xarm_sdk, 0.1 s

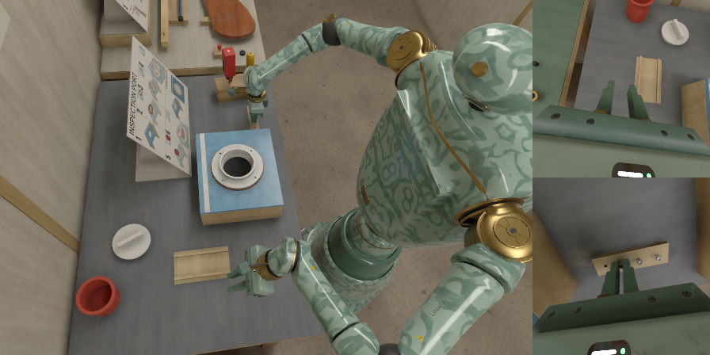R 402 -456 32, 0 0 -100, 1 -100 0, 8. L 540 183 176, 66 2 -75, -5 -100 -7, 24. Base. Camera 547 392 1091, -13 -48 -87, -99 14 7
right.set_servo_cartesian([401.8, -456.4, 32.2, 179.9, -0.2, 0.5])
right.set_gripper_position(61)
left.set_servo_cartesian([539.6, 182.9, 176.0, -174.4, -40.8, -6.7])
left.set_gripper_position(183)
base.move(0.0, 0.0, 0.0)

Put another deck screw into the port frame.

right.set_servo_cartesian([402.0, -455.1, 45.7, 179.9, -0.3, 0.6])
right.set_gripper_position(0)
left.set_servo_cartesian([539.8, 183.2, 176.0, -174.4, -40.8, -6.7])
